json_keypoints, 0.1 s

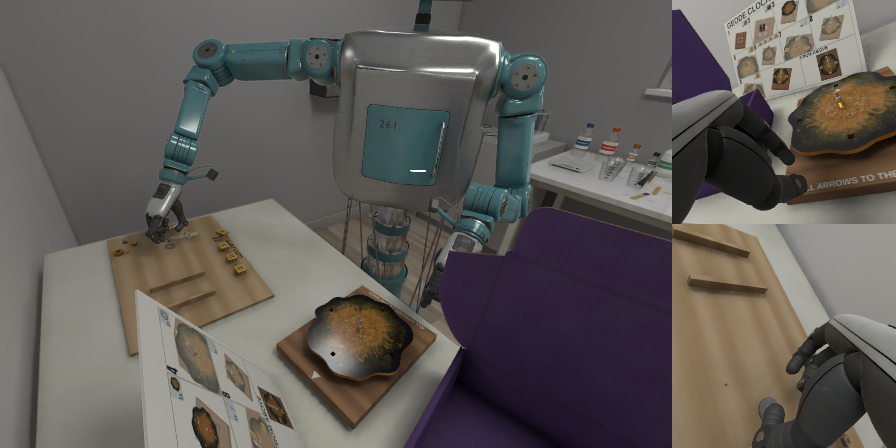R 396 -528 840, 0 0 -100, 100 -10 0, 22, tips 17 21 106, 17 73 107, 7 43 74. L 473 95 877, 21 -30 -93, -96 12 -25, 5, tips 15 -32 124, 16 -61 125, 6 -44 75. Base. Camera 953 16 1288, -85 -18 -50, -24 97 5
{"right": {"points": [395.5, -528.1, 960.1, 374.7, -525.8, 840.0, 416.8, -529.8, 840.1], "thumb": [16.8, 20.8, 106.1], "index": [16.7, 72.8, 107.4], "middle": [6.6, 43.4, 73.7]}, "left": {"points": [448.3, 130.4, 989.2, 461.1, 96.2, 874.2, 485.3, 93.0, 880.6], "thumb": [14.7, -32.3, 124.0], "index": [15.5, -61.3, 124.9], "middle": [6.2, -43.7, 74.5]}, "base": [0.0, 0.0, 0.000]}

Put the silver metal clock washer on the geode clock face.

{"right": {"points": [395.5, -529.3, 959.4, 374.3, -530.1, 839.4, 416.9, -528.7, 839.4], "thumb": [16.6, 20.8, 106.0], "index": [16.2, 73.6, 107.5], "middle": [6.6, 43.4, 73.8]}, "left": {"points": [448.3, 130.3, 989.2, 460.9, 96.2, 874.2, 485.4, 93.0, 880.6], "thumb": [14.7, -32.0, 124.1], "index": [15.3, -61.8, 124.9], "middle": [6.2, -43.5, 74.5]}, "base": [0.0, -0.1, 0.000]}
